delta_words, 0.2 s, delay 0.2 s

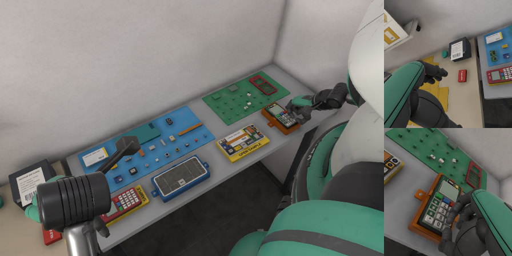R 361 777 707, 0 100 0, -49 1 87, 1, tips 17 35 106, 19 58 108, 6 43 70, -10 40 62, -21 39 56. L -218 472 211, 0 100 0, 83 0 -56, 96, tips 15 12 123, 21 -106 124, 4 -106 125, -12 -107 122, -28 -104 102. Base. Camera 812, -3 75 66, 100 3 0

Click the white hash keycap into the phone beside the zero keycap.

R left 1 up 2 cw 29 close 1t500504500i500494500m500500504r500500504l500500504 L right 0 B500500500
